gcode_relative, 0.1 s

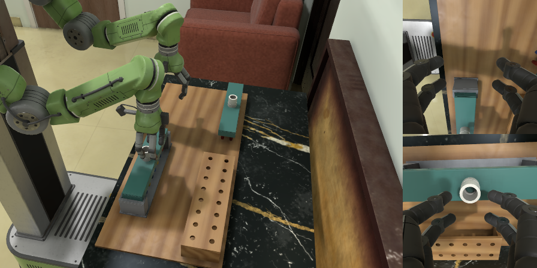R 422 -98 852, 1 -1 -100, 0 100 -1, 48, tips 19 -32 147, 18 32 146, -18 30 146, -18 -30 146. L 412 153 873, 0 0 -100, 100 0 0, 72, tips 18 44 147, 18 -44 146, -18 -44 146, -18 43 146. Base. Camera 668 -792 1597, -11 72 -69, 98 18 4

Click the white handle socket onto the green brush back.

T1 G91 G1 X-0.2 Y-11.3 Z9.7 A0.0 B0.0 C0.0 S46.9
T1 M100 (ring) 0.0 -1.0 -0.3
T2 G91 G1 X0.1 Y0.3 Z-0.1 A0.0 B0.0 C0.0 S71.4
